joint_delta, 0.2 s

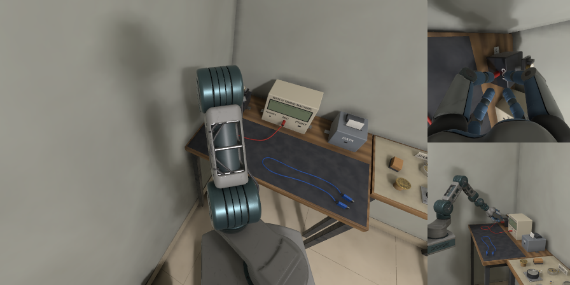R joints -42 33 36 107 28 -7 82, 739 39 881, 68 -37 -64, -4 -88 47, 32, tips 0 -26 158, 29 0 159, 0 26 158, -26 0 158. Torso joints 548. Base. Camera 15 161 1513, 61 -2 -79, -3 -100 0

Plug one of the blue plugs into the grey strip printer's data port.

R463540460507514569514499t500500500i497500499m500499500r500500500 B500500500
